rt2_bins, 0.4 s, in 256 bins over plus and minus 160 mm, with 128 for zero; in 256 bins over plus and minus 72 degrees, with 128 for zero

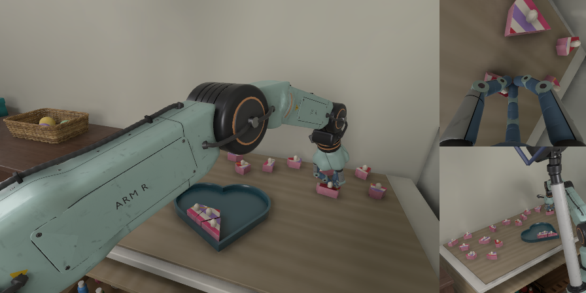R 670 -397 50, 36 -26 -90, -4 -96 26, 4, tips 0 -11 147, 9 5 146, -8 5 146. Base. Camera -73 -270 452, 87 28 -40, 32 -95 2

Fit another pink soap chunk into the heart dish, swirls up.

0 84 153 127 146 148 130 244 128 128 128 128 128 128 127 128 129 128 128 128
